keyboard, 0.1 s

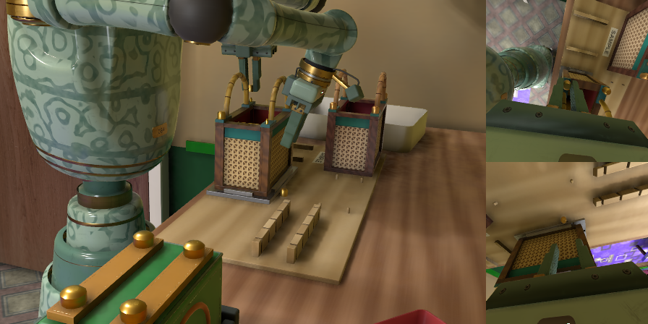R 99 276 1017, -29 95 10, -34 0 -94, 34. L 24 207 1201, 8 98 20, 95 -1 -33, 15. Base. Camera 406, 1 31 95, 100 -3 0

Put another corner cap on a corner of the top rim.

R> f17 L> x15
